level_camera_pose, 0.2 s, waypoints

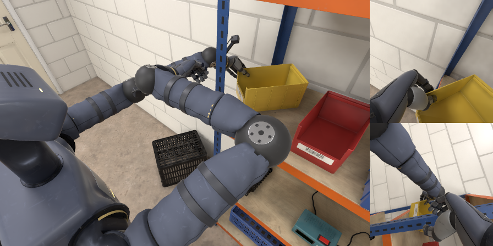R 12 411 593, 64 75 17, 12 -31 94, 35, tips 15 21 124, 21 72 125, 4 72 125, -12 73 122, -28 75 110. L 231 511 808, 73 66 -14, -12 -8 -99, 0, tips 14 -39 124, 18 -52 125, 5 -52 125, -13 -50 122, -27 -50 109. Camera 1707, -6 70 71, 100 8 0
R503603398564575517512469594035t500500500i500500500m500500500r500500500l500500500 L558628452573566486488492401000t500500500i500500500m500500500r500500500l500500500

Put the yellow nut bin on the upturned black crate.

R508605409566573517506472596035i500501500 L553628456572566481482492402000t504470485i502514493m500507497r501505498l500500499
